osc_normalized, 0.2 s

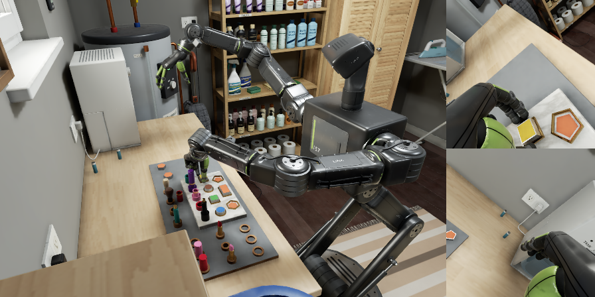R 476 -545 293, 0 1 -100, 100 -2 0, 96, tips 15 -12 123, 21 106 124, 4 106 125, -13 107 122, -28 104 102. L 499 -212 45, 1 1 -100, 12 99 1, 35, tips 15 -22 124, 24 -71 126, 6 -72 126, -10 -40 63, -21 -39 57. Camera 786 659 674, -34 -80 -49, -91 41 -3

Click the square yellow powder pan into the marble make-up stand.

[0.000, 0.000, 0.000, 0.000, 0.000, 0.000, -1.00, 0.000, 0.000, 0.000, 0.000, 0.000, 0.000, 0.000, 0.000, 0.000, 0.000, 0.000, 0.000, 0.000, 0.000, 0.000, -0.001, 0.000, 0.016, 0.000, 0.000, 0.000, 0.30, 0.000, 0.000, 0.000, 0.000, 0.000, 0.000, 0.000, 0.000, 0.000, 0.000, 0.000, 0.009, -0.003, -0.001, 0.009]
